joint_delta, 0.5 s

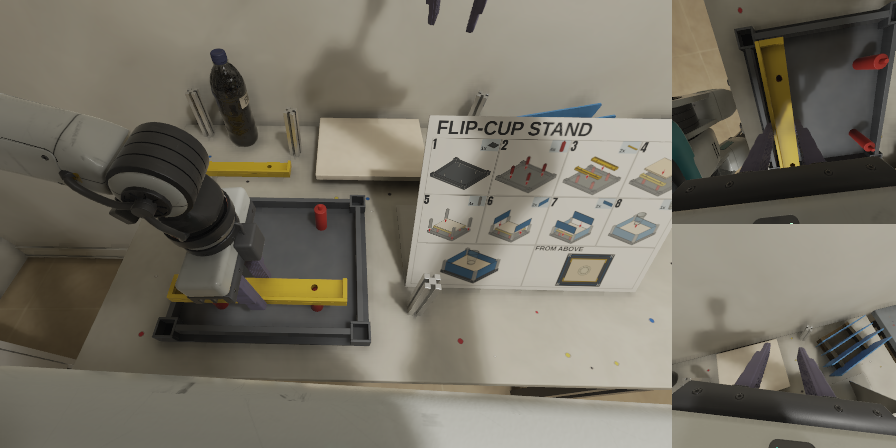R joints 112 16 -102 66 -101 82 -108, 683 -152 1122, 53 -21 -82, -38 -93 0, 50. L joints 105 43 -117 134 -94 64 1, 310 131 892, 0 -10 -100, 100 3 0, 37. Torso joints 374. Base. Head 3 56. Camera 141 4 1330, 56 3 -83, 5 -100 0

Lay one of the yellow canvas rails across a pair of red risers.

R500500500499500500500500 L482496490496474491507463 E500500
